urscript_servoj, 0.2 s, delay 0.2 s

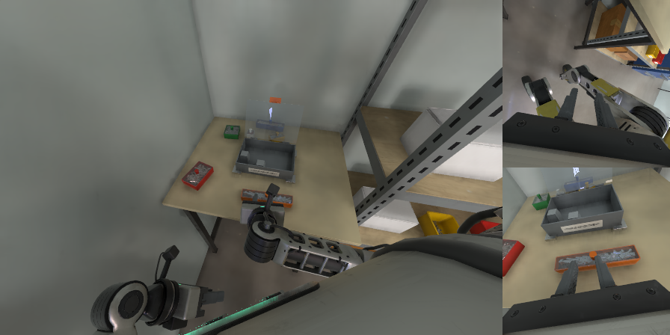R joints 1 23 -57 122 -40 -93 -102, 356 -141 861, 73 -32 -60, -40 -92 0, 32. L joints -34 4 -12 132 31 -95 172, 163 60 816, -9 -56 -82, -37 -75 55, 32. Torso joints 471. Base. Head -18 50. Camera 112 -24 1340, 61 -20 -77, -31 -95 0
servoj([0.0091, 0.4040, -0.9887, 2.1275, -0.6924, -1.6299, -1.7875]) # right
rq_move(181) # right
servoj([-0.5948, 0.0643, -0.2166, 2.3028, 0.5389, -1.6544, 3.0063]) # left
rq_move(180) # left
set_torso([0.471])
set_base([0.000, 0.000, 0.0000])
set_head([-0.3141, 0.8775])

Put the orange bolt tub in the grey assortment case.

servoj([0.0302, 0.4275, -0.9431, 2.0759, -0.6351, -1.5800, -1.7743]) # right
servoj([-0.5953, 0.0643, -0.2173, 2.3034, 0.5378, -1.6541, 3.0065]) # left
set_base([0.000, 0.000, -0.0003])
